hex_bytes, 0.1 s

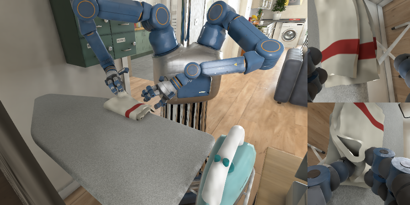R -180 322 758, 41 49 -77, -27 -74 -61, 10, tips 0 -16 116, 15 15 119, -15 18 117. L -18 346 683, -81 57 -13, 44 74 50, 82, tips 0 53 116, 15 -51 117, -15 -51 118. Camera 1254, -2 46 89, 100 4 0

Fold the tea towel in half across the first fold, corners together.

800800800800800800FFF8008148018007E17F28007F180180080080080080080047C800800800800800800800800800
